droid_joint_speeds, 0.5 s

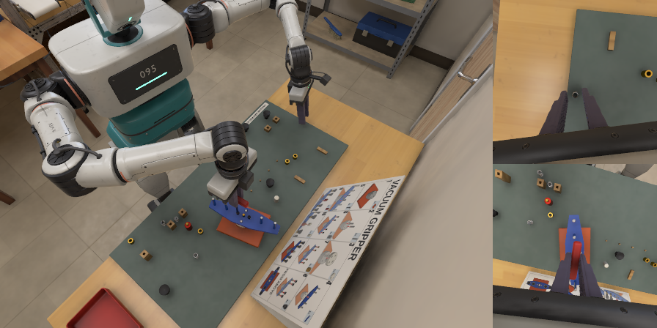R joints 102 8 -90 66 -80 97 -137, 525 -24 186, 0 0 -100, -27 96 0, 15. L joints 94 87 -102 121 -105 77 -118, 392 419 49, 19 9 -98, 42 -91 0, 30. Torso joints 336. Base. Camera 774 -196 863, -39 33 -86, 67 74 -2

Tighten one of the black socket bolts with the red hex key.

[-0.03, 0.01, -0.01, 0.03, -0.02, -0.03, -0.01, 1.00, 0.00, 0.00, 0.00, 0.00, 0.00, 0.00, 0.00, 0.77, 0.000, 0.000, 0.000, 0.000]
